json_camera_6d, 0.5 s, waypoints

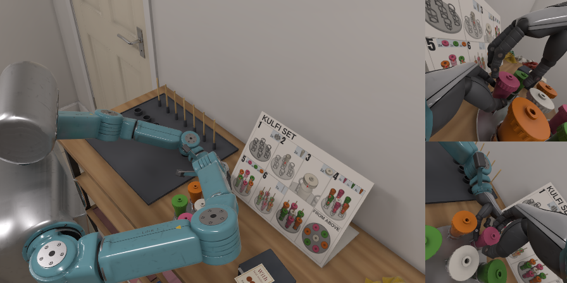R 13 147 1270, 0 75 66, 35 -62 70, 55, tips 15 12 124, 21 82 126, 4 82 126. L 17 184 1312, -3 93 -38, -100 -2 2, 16, tips 16 -26 124, 15 -68 125, 7 -45 63. Base. Camera 1083, 1 -74 -67
{"right": {"position": [0.013, 0.147, 1.270], "rotation": [-0.935, -0.236, 0.264, 0.354, -0.618, 0.702], "gripper": 0.055, "thumb": [0.015, 0.012, 0.124], "index": [0.021, 0.082, 0.126], "middle": [0.004, 0.082, 0.126]}, "left": {"position": [0.017, 0.184, 1.312], "rotation": [-0.013, -0.376, -0.926, -0.999, -0.024, 0.024], "gripper": 0.016, "thumb": [0.016, -0.026, 0.124], "index": [0.015, -0.068, 0.125], "middle": [0.007, -0.045, 0.063]}, "base": [0.000, 0.000, 0.000]}

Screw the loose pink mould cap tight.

{"right": {"position": [0.015, 0.146, 1.269], "rotation": [-0.932, 0.243, -0.270, -0.363, -0.624, 0.692], "gripper": 0.055, "thumb": [0.015, 0.012, 0.124], "index": [0.021, 0.082, 0.126], "middle": [0.004, 0.082, 0.126]}, "left": {"position": [0.017, 0.185, 1.313], "rotation": [-0.012, -0.375, -0.927, -0.999, -0.024, 0.023], "gripper": 0.001, "thumb": [0.017, -0.048, 0.117], "index": [0.019, -0.045, 0.117], "middle": [0.007, -0.045, 0.063]}, "base": [0.000, 0.000, -0.001]}
